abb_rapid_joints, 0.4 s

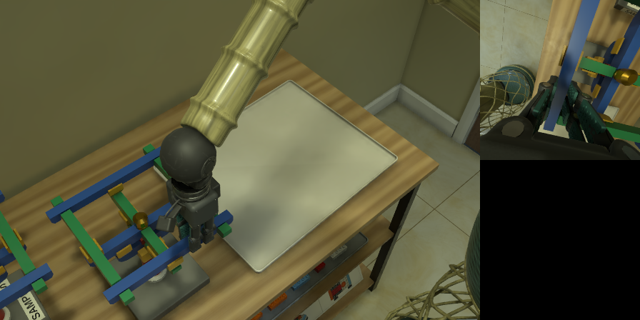R joints 121 4 56 95 -58 -60 14, 681 177 273, 1 1 -100, 86 -51 1, 19. Torso joints 705. Base. Camera 420 650 1147, 22 -59 -78, -94 -34 0
MoveAbsJ [121.2,3.5,56.1,95.4,-57.5,-59.7,14.4], vmax, fine, tool0;
g_MoveTo 19.3;
Set_torso [704.6];
Set_base [0.0,0.0,0.0];

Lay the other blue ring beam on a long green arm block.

MoveAbsJ [121.3,3.3,56.1,95.1,-57.1,-60.3,14.1], vmax, fine, tool0;
g_MoveTo 29.5;
